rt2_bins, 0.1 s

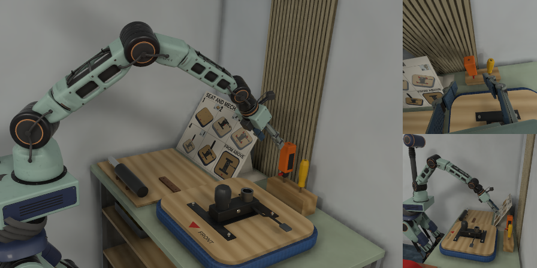R 752 -225 974, 67 1 -74, 1 -100 0, 74. Base. Camera -390 -1142 1563, 62 69 -37, 76 -65 6

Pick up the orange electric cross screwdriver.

0 136 128 122 128 128 122 118 128 128 128
